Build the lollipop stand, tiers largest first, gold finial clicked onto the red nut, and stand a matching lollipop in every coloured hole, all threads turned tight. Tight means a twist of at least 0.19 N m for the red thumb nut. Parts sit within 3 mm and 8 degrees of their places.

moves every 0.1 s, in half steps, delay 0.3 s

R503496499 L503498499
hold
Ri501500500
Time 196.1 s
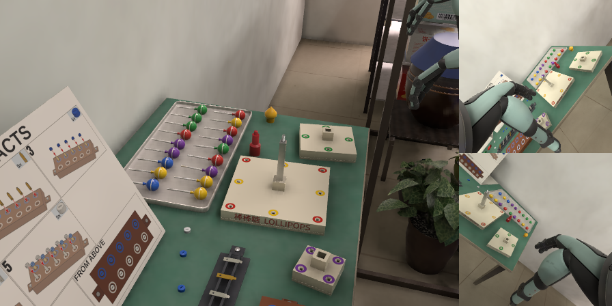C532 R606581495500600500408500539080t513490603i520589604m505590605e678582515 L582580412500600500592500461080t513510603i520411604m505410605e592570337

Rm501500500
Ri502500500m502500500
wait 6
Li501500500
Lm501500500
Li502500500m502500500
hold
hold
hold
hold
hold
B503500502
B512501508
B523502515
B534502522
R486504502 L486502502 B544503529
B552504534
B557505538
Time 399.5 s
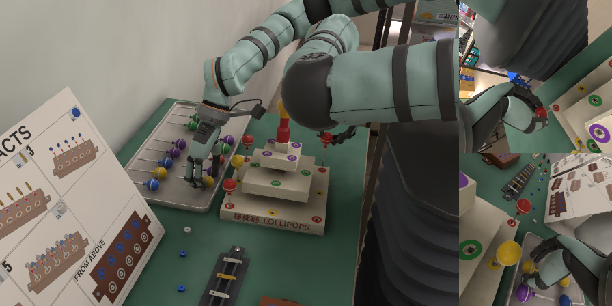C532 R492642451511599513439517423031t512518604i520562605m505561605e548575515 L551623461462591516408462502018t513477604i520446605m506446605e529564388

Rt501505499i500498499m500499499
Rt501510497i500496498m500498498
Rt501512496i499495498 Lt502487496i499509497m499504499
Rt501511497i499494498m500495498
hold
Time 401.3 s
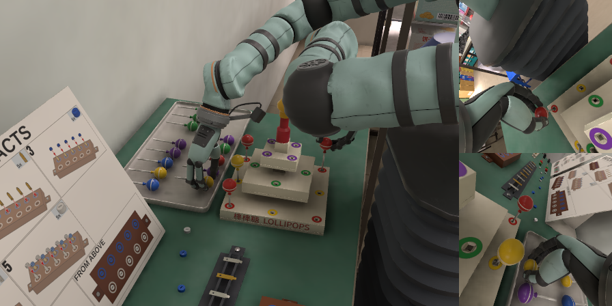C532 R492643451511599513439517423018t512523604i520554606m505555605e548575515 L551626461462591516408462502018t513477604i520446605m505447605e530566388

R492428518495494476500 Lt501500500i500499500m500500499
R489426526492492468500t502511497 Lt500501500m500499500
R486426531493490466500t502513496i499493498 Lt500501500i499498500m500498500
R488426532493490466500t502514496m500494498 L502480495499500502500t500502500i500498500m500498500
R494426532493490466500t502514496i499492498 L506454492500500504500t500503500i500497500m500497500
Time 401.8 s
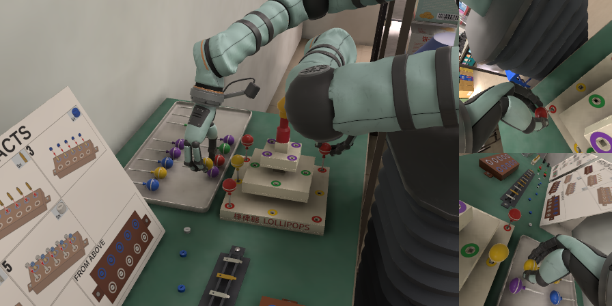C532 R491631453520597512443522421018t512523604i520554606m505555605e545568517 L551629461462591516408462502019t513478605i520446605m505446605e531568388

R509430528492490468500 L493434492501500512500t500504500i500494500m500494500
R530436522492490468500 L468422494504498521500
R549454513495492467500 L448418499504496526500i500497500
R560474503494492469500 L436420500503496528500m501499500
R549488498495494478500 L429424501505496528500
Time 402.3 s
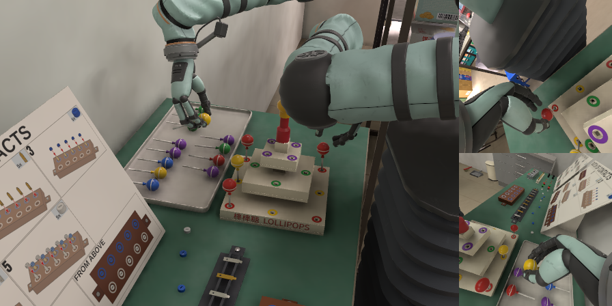C532 R490612462549587508459531414018t513524604i520554606m506555605e540558513 L550620460458589517410457502027t512481605i520441605m505442605e528561388

R523496497499498488500 L423432500505498528500
L417452500505498528500
L410480501505496528500
R503498497 L414508501506496527500
L430530504505498524500
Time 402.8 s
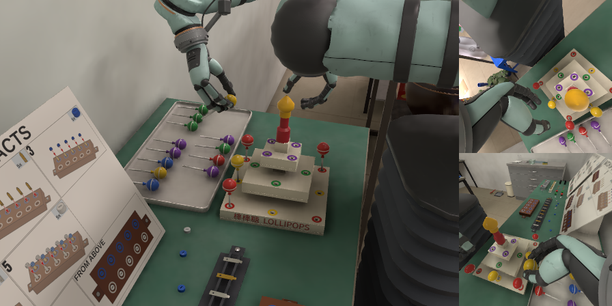C532 R501605464566575507472534410018t513524604i520554606m506555605e541556516 L531599461436575519423436497032t512483605i520438605m506439605e525544385

L456528504502498516500
L485512500
hold
L503498497502500501500
hold
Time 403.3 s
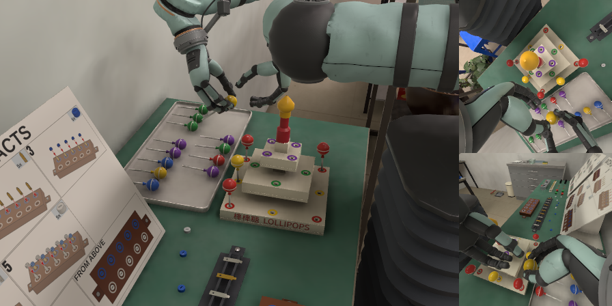C532 R501605464567574508472534410018t513524604i520554606m506555605e541557516 L510601462421559519439421492032t512483605i520438605m506439605e524547384

hold
hold
L490508502
L480518504499500497500
L479516504
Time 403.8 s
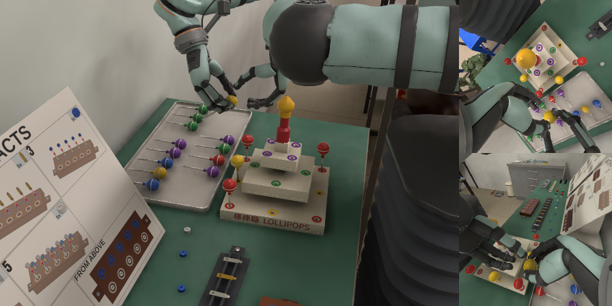C532 R502605464567574508472534410018t513524604i520554606m506555605e541557516 L510601462421558519440421492032t512483605i520438605m506439605e524547384

L484510502t500496500i500503500m500503500
L491506500t500494500i500505500m500505500
L496502498t500494500i500505500
Lt500499500i500506500m500505500
Li500506500m500505500
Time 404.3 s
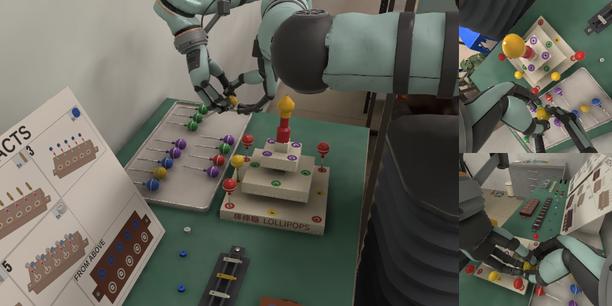C532 R502605464567574508472534410018t513524604i520554606m506555605e541557516 L505606464422559519439421492027t512480605i520441605m506441605e525550385

Lt501498499i500501500m499500500
Rt502510497i499494498m499495498 Lt501492498i500501499m500500499
Rt501504499i500498499m500498499 Lt501487497i499503498m500502498
R502496496502500501500t500499500i500501500m500501500 Lt501484496i499506498m500505498
Rt500499500i500501500m500502500
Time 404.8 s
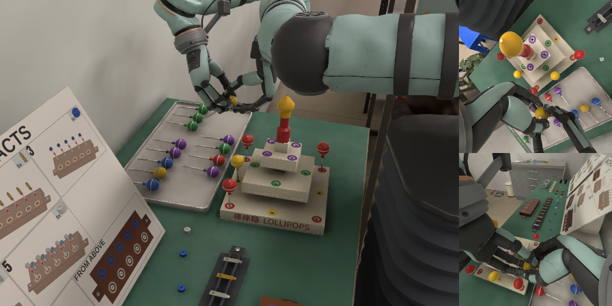C532 R502605464567574508472534410018t513524604i520554606m506555605e541557516 L504606464422559519439421492021t512480605i520446606m505446605e525551385

R499492497t500499500i500502500m500502500
R488480497t500498500i500502500m500503500 Lt502487497i499507498
R478464495502502501500t500495500i500507500m500505500 L503492499t502488497
R476444494504504506500 L512466499499502493500
R482426496503508512500i500504500m500502500 L522438495498504484500
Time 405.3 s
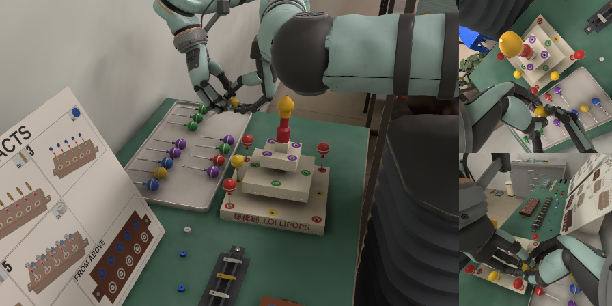C532 R500603464566574508472535411023t513522604i521556606m506558605e540555515 L504606464422559519439421492018t512476604i520446605m505446604e525551385

R492408507506512520500e510440531 L522420481498506475500
R503410519508516526500 L520416465497508468500
R507474527508516526500 L526434437498508466500
R505548533508516526500 L532460414498508466500
R503588523508516526500 L535484404496508465500
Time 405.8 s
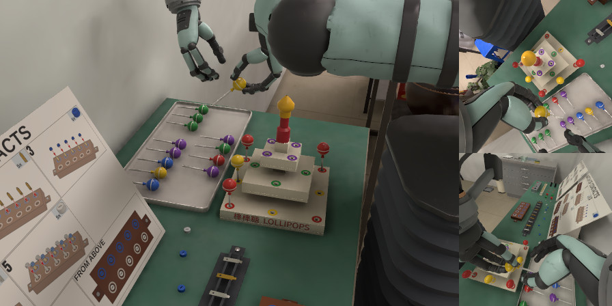C532 R495586465557582507461535415032t513517604i521562606m506562605e540545517 L508593461432570520428431496018t512476604i520446605m505446604e524544383

R503602508508516526500 L535500402495508463500
R505606502510516526500 L533522407495508463500
R507606499510516526500 L531546417497508463500
R507604499509518528500 L526570437497508463500
R505602498507516527500 L515586456496508465500
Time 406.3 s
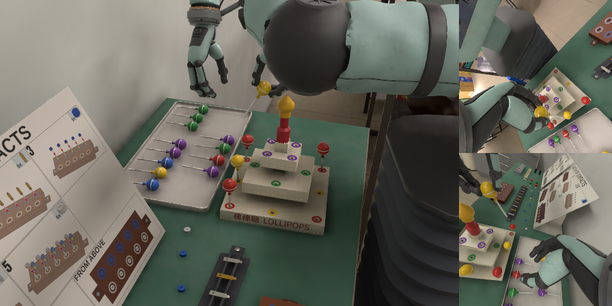C532 R496607471535594507438528426032t513517604i521562606m506562605e551553531 L518588436463590522408461505018t512476604i520446605m505446604e521542358

R505594498507514523500 L506594476495508467500
R505578498505510518500 L502594490495506467500
R503544499504506511500 L502580496498504475500
R503512499 L501558498498504486500
L502530496498502495500
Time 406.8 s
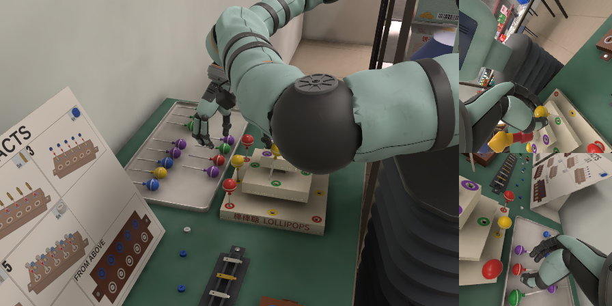C532 R496632471516598510425519437032t513517604i521562606m506562605e556565532 L523610426493597521401490512018t512476604i520446605m505446604e523556353

R503496499
L503496499502500501500
hold
hold
hold
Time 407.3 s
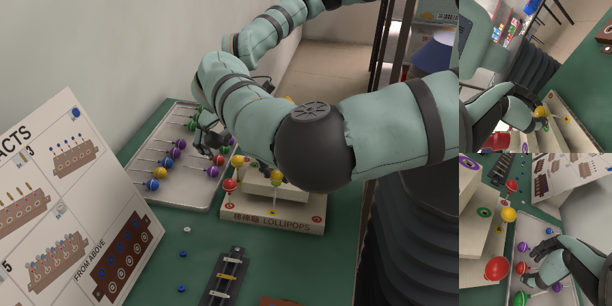C532 R496636471513598511423517439032t513517604i521562606m506562605e557569531 L523621425503598520401500514018t512476604i520446605m505446604e525565357

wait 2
Re502512495
Re515540491
Re524562486
Re526570481
Re528570473
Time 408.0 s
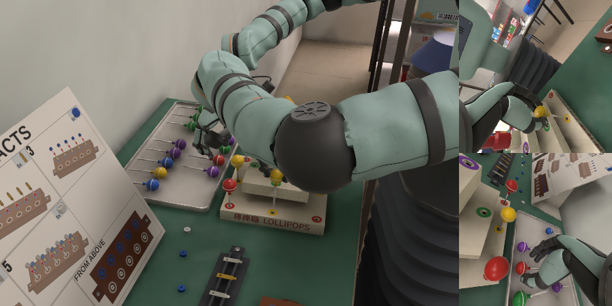C532 R496636471513598511423517439032t513517604i521562606m506562605e557569531 L523621425503598520401500514018t512476604i520446605m505446604e525565357

Re526570466
Re525566459
Re517548466
hold
hold
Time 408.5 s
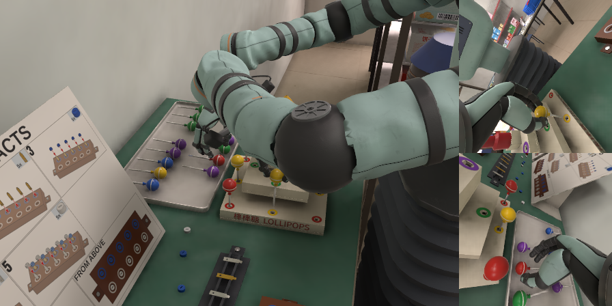C532 R496636471513598511423517439032t513517604i521562606m506562605e565587526 L523621425503598520401500514018t512476604i520446605m505446604e525565357

hold
R501490498500516500500
R503484499500532500500
R503482499500538500500
R502480501500538500500
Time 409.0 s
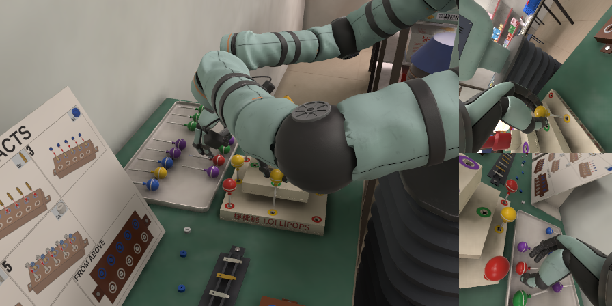C532 R496636471514598511422518440032t513517604i521562606m506562605e568594522 L523621425503598520401500514018t512476604i520446605m505446604e525565357

R502480501500538500500
R503482499500538500500
R503482499500538500500
R501480498502538501500
R503482499502538501500
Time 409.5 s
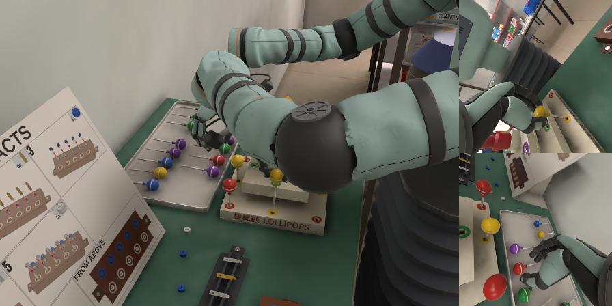C532 R496632471517598505406518472032t513517604i521562606m506562605e568594521 L523621425503598520401500514018t512476604i520446605m505446604e525565357

R503482499500536500500
R503482499500536500500
R503482499500538500500
R503488499500538500500
R504496500500538500500
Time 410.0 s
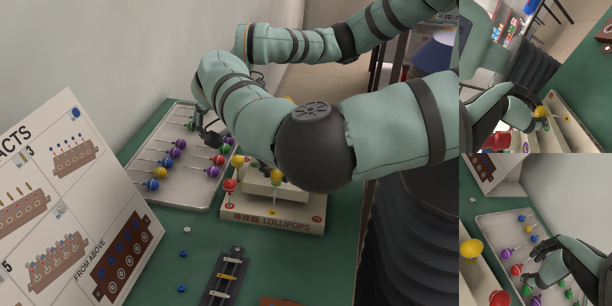C532 R496628471517598499402517504032t513517604i521562606m506562605e567595519 L523621425503598520401500514018t512476604i520446605m505446604e525565357

R504504500500538500500
R503510499500538500500
R503512499502538501500
R503512499503538499500
R503512499501538498500
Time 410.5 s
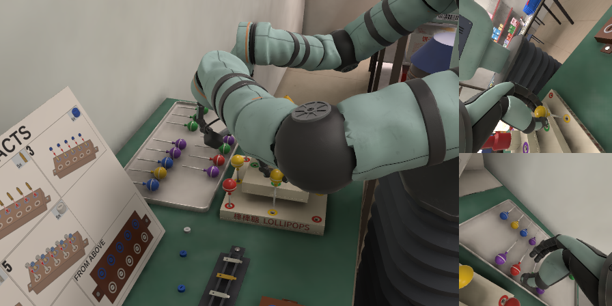C532 R497627471516598492411518542032t513517604i521562606m506562605e565599511 L523621425503598520401500514018t512476604i520446605m505446604e525565357

R503514499500536500500
R504514500502536501500
R504512500502538501500
R503512499499538502500
R503512499500538500500
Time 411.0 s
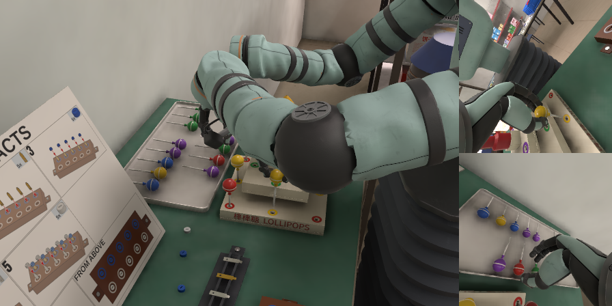C532 R497631471513598487432518571032t513517604i521562606m506562605e566604501 L523621425503598520401500514018t512476604i520446605m505446604e525565357

R503512499500538500500
R503512499502534501500
R504506500502520501500
hold
hold
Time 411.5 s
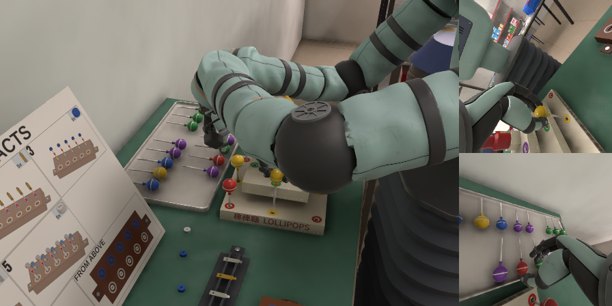C532 R497635471508598483459518590032t513517604i521562606m506562605e567607491 L523621425503598520401500514018t512476604i520446605m505446604e525565357

R502496501500500500500 Lm500505498
hold
hold
hold
hold
hold
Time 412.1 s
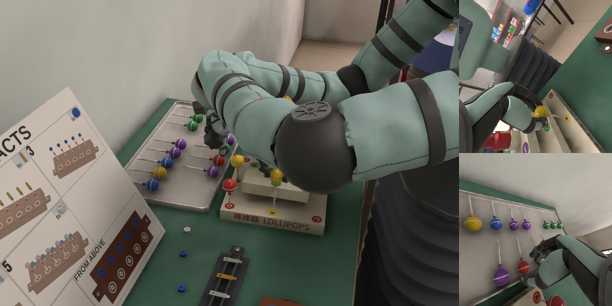C532 R497636471506598483468518593032t513517604i521562606m506562605e567608488 L523621425503598520401500514018t512476604i520446605m506446604e525565357

R502510501 L500498500499500497500
R502524501501500503500 L496502500497500497500
R502526501 L497508501
R502522501t500504500i499496500m500497500 L500514500498500499500
R503512499t500506500i499493500m500492500 L503518499
R503504499m500495500 L503516499
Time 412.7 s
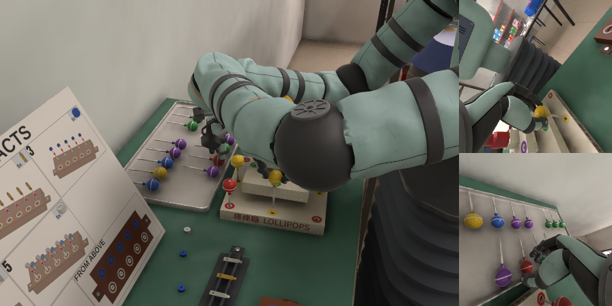C532 R497641471505599484468517593032t513517604i521562606m506562605e568608491 L522622425505598519401502514018t512476604i520446605m506446604e525565358

Rt500505500i500493500m500495500 L503508499
Rt500501500i500498500m500499500
Rt500505499i500497499m500497499
Rt501511497i499495498m500495498
Rt501514496i499494498m499494498
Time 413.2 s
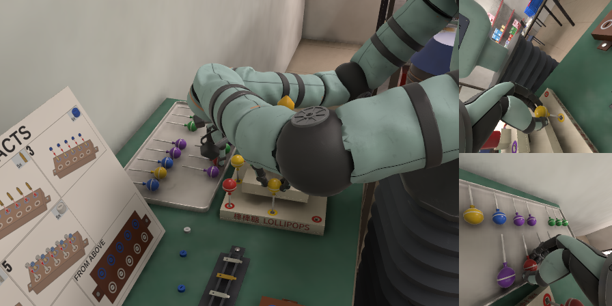C532 R497643471505599484468517593020t513522605i520555606m506555605e568608491 L522626425505598518401503514018t512476604i520446605m506446604e526568359

hold
Ri499492498m500493498
hold
hold
hold
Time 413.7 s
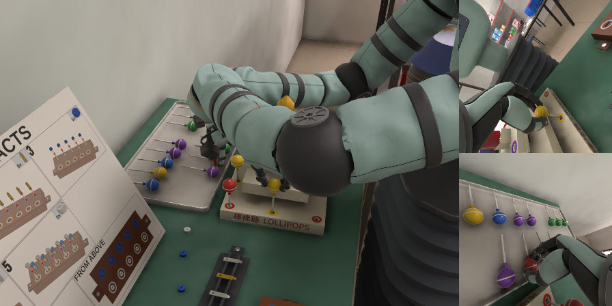C532 R497643471505599484468517593018t513524604i520554605m505555605e568608491 L522626425505598518401503514018t512476604i520446605m506446604e526568359

hold
Rt500507498i500496499m500497499 L503510499
Rt500501500i500501500m499500500 L503518499t501491498i499505499m499504499
R503496499500502500500t500499500m500501500 L502512501t500497500i500502500m500501500
R502492501t500499500i500502500m500502500 L502502501500502500500t500501500i500499500m500499500
R502470501t500498500i500502500m500502500e494496493 Lt500501500i500499500
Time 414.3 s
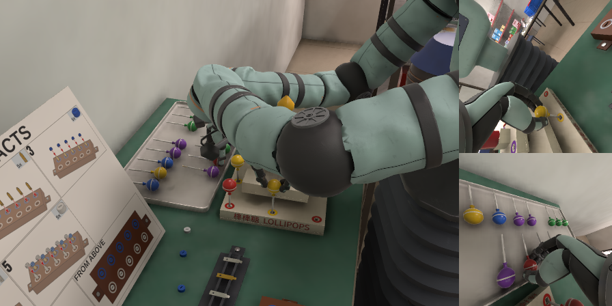C532 R497643471505599484468517593018t513523604i520554606m506554605e568608491 L522627425505598518401503514018t512476604i520446605m506446604e526568360

R501450498500498500500t500498500i500503500m500503500e491496485 L503492497t500501500i500498500m500498500
R494458495500484500500t500495500i500506500m500505500e486490502 L507470490t500502500i500497500m500497500
R486476492500468500500t500497500e480482530 L512448477t500505500i500495500m500495500
R484486491500462500500t500498500e477476540 L528442458
R484488493500462500500i500501500e478476538 L542448445500500500500m500497501
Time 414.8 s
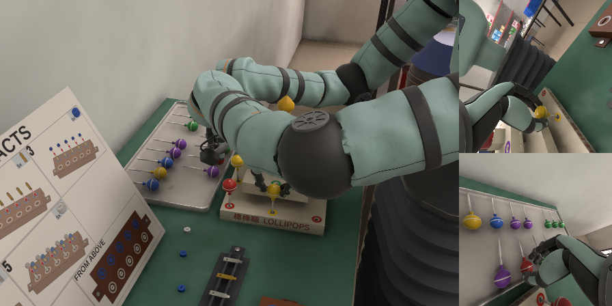C532 R497638471505599484468517593024t513520604i520557606m505557606e567608489 L522628425505598518401503515022t512479605i520444606m505445604e527569360

R483488490500462500500e477474536 L548460443t501501500
R483488490500462500500 L544474450
R482488492500462500500 L527486470m500499500
R482490492498462499500
R481492494497462501500
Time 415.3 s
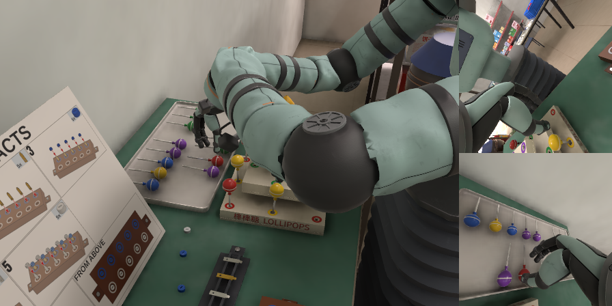C532 R492634469511599487439517577031t512517604i520562606m506561606e562602499 L530615414504598519401501515031t512483605i520439606m505439605e526562344

R482492492499462502500 L502496501
R483492490500464500500
R483492490498464499500
R483494490497462501500 L503498499
R480494491499462502500
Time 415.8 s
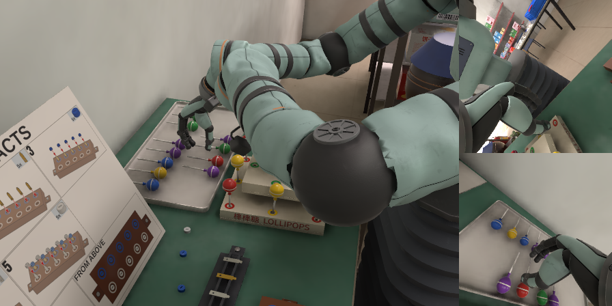C532 R486632467515599492415517550031t512517604i520562606m506561606e558596505 L533614410505598519401502515032t513483605i520439606m505438605e527561340

R482496492500462500500
R483496490500462500500
R483496490499462502500
R483496490499462502500
R483496490500462500500
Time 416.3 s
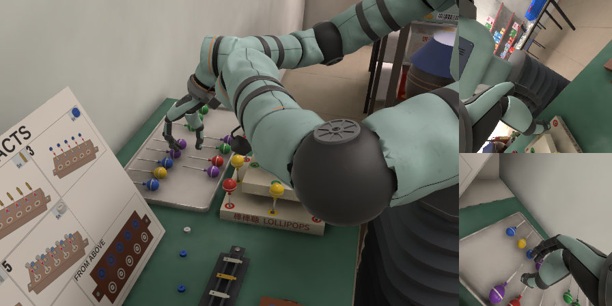C532 R481631464517598497403517516031t512517604i520562606m506561606e555591508 L533614410505598518401502515032t513483605i520439606m505438605e527561340

R482496492500462500500
R481496489497462501500
R483498490499462502500
R483500490500462500500
R483502490500462500500
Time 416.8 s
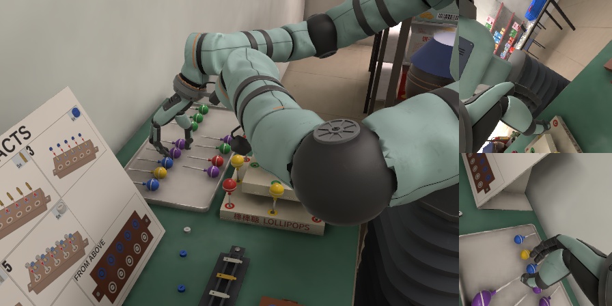C532 R475631462517598504404517480031t512517604i520562606m506561606e551587507 L533614410505598518401502515032t513483605i520439606m505438605e527561340

R483502490499462502500
R486506492500464500500
R490512493500466500500
R495518496499472502500
R499512497499484502500
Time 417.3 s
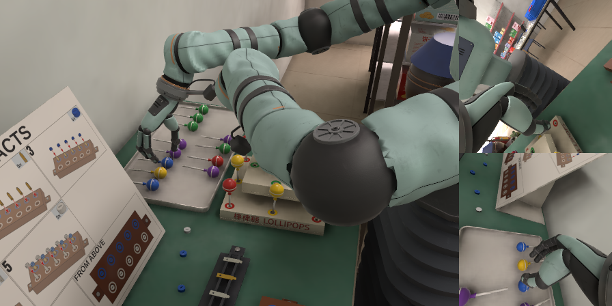C532 R469632459515599509417517446031t512517604i520562606m506561606e546583502 L533614410505598518401502515032t513483605i520439606m505438605e527561340

hold
hold
hold
hold
hold
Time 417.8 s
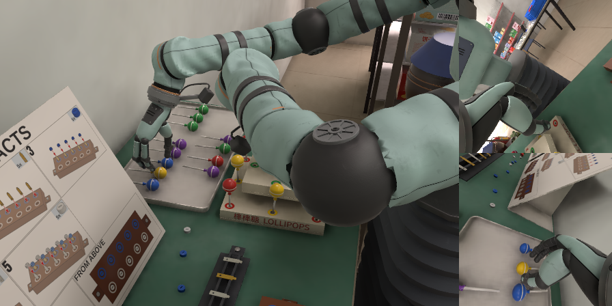C532 R467636458512599511430517431031t512517604i520562606m506561606e544582498 L533614410505598519401502515032t513483605i520439606m505438605e527561340

R504496502 L502498501
hold
L502498501
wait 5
R503512499502498501500
R505526498
R505526498502500501500
R503522499t500503500i500496500m500497500
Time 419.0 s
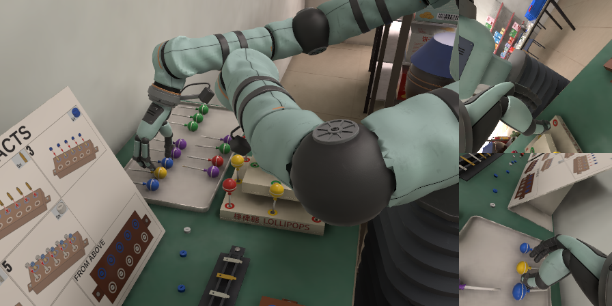C532 R467636459512599511430517431031t512517604i520562606m506561606e544582498 L533614410505598519401502515032t513483605i520439606m505438605e527561340

R503512499t500505500i500494500m500494500
R503504499500500500500t500505500i500493500
Rt500505500i500493500m500494500
Rt500504500m500495500
Rt500503499i499498499m500498499
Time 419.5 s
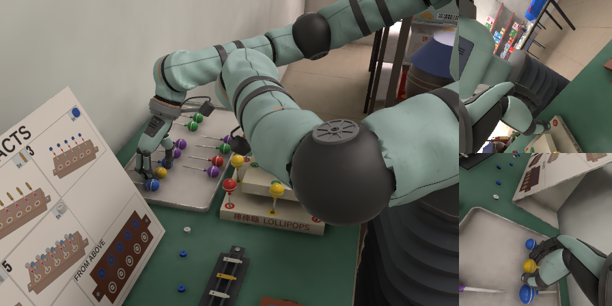C532 R467643458512598513430518430026t513520604i520559606m506559606e545584495 L533614410505598519401502515032t513483605i520439606m505438605e527561340

Rt501508498i499496498m500497498
Rt501514496i499494498m499495497
hold
Rt501514496i499493498m500494498
R504494500 L502496501
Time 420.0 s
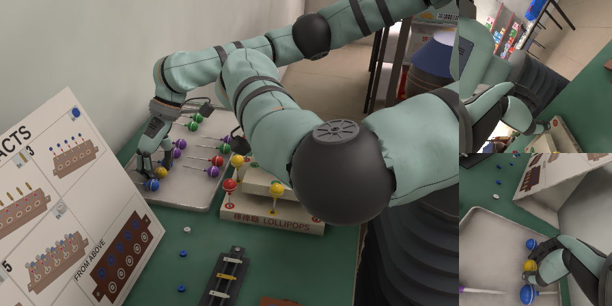C532 R467643458512598513430518430019t513522604i520554605m506554605e544583495 L533614410505598519401502515032t513483605i520439606m505438605e527561340

R508476501501500498500 L492486512502498510500
R512454503500498496500 L479470528504494520500
R526438505498496486500 L469458539504490526500
R542432508494496473500 L464452545504488530500
R552434510493494466500 L463450547505488533500
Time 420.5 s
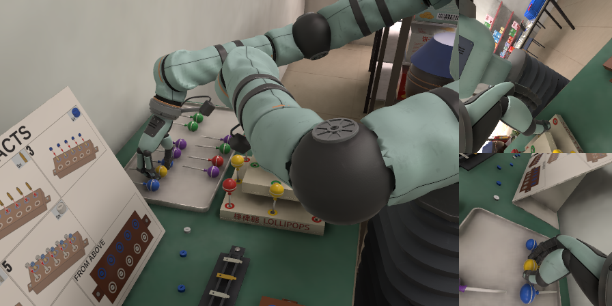C532 R468641458513598513430518431018t512523604i520553605m506554605e545583496 L532613411502598519401499514032t513483605i520439606m505438605e527560340

R559436511494492464500 L462450546506488536500
R560438512494492464500e493470525 L462452546506488536500
R562438513494492464500 L463452549507488534500
R563440511494494464500 L464456552507488534500
R563442511494494464500 L465460554505488533500
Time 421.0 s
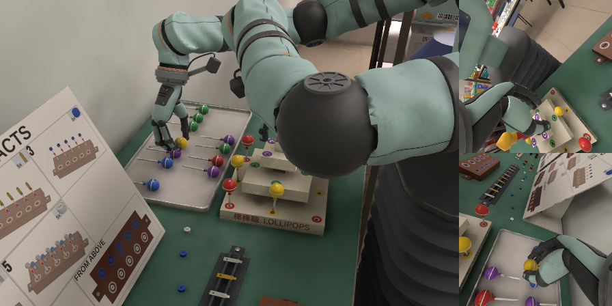C532 R480625460534593510440530426018t512523604i520553605m506554605e544579503 L521601424472593522405470504032t513483605i520439606m505438605e524551347

R560446512496494465500 L470466561505488533500
R555450509494494469500 L476476568506488536500
R537466506496496479500 L490498570506488536500
L508520569507488534500
L520540562506488536500e507534562
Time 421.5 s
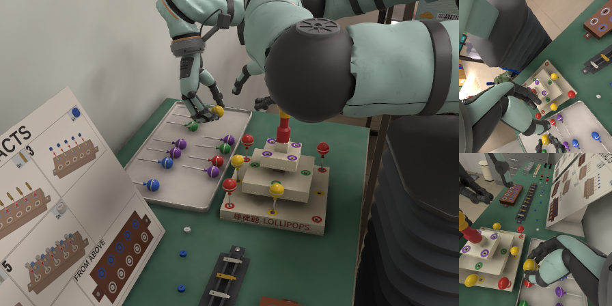C532 R499608464563577509458543421018t512523604i520553605m506554605e544570513 L508589441439576521421440490032t513483605i520439606m505438605e521543362

L528552554504488535500e511540564
L523554547506490531500e514538557
L509552539506492527500
L503534523503496517500
hold
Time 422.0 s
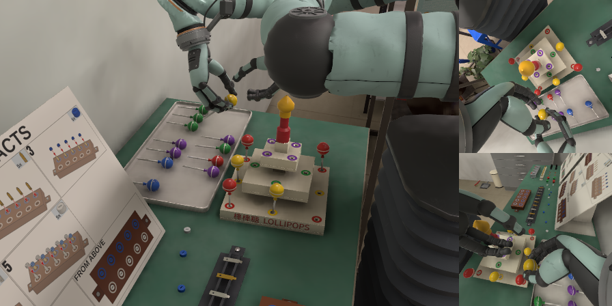C532 R502605464568573508462545420018t512523604i520553605m506554605e544569514 L510596457417554516444420479032t513483605i520439606m505438605e523548377

hold
hold
hold
hold
L503498497
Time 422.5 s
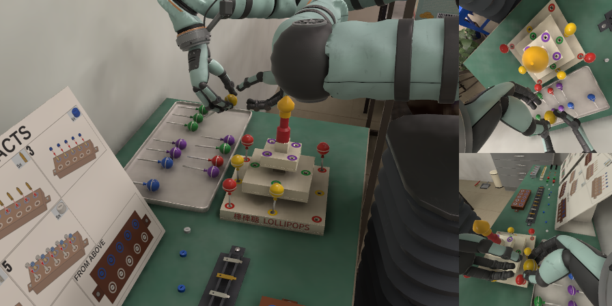C532 R502605464568573508462545420018t512523604i520553605m506554605e544569513 L511603463411542514455414475032t513483605i520439606m505438605e525553384

R503496497
L502498496
hold
R502498496 L502498496
hold
L496498498501500498500
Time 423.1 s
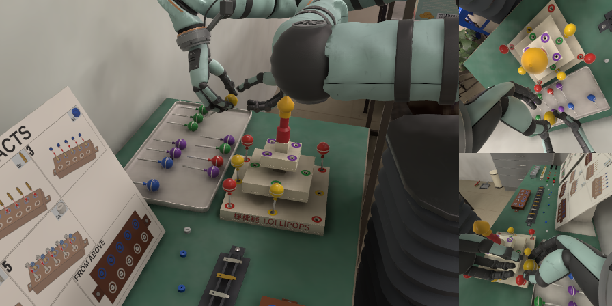C532 R502605464568573508462545420018t512523604i520553605m506554605e544569514 L511603463411542514455414475032t513483605i520439606m505438605e525553384

L485502500502500495500
L476506500503500493500
L476506500
L482506501t500495500i500505500m500505500
L493502501t500494500i500506500
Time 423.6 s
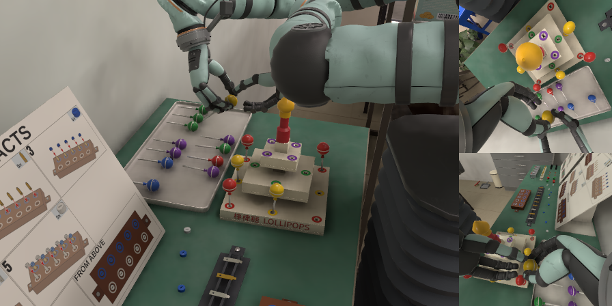C532 R502605464568573508462545420018t512523604i520553605m506554605e544569513 L508604463412545515453416474032t513483605i520439606m505438605e525553383

L498498499t500494500i500506500m500505500
Lt500500499i500506500m500505500
Lt500501500m500505500
Lt500495499i499502499m500501499
Rt502508498i499496499m500496499 Lt501489498i499502499m500501499
